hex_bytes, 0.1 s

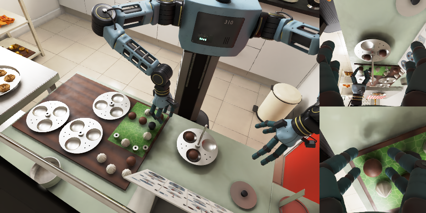R 79 729 570, 12 99 -12, -73 0 -68, 43, tips 19 -30 131, 19 30 131, -19 29 131, -19 -29 131. L 404 586 363, -35 93 14, -37 0 -93, 112, tips 19 66 131, 19 -66 131, -19 -66 131, -19 66 131. Base. Camera 776, 7 76 65, 100 -9 0

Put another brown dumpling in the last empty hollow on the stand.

7FC802816800800800A77800800800800800800800800800800800800800800800800800800000800800800800800800800800800800800800800800800
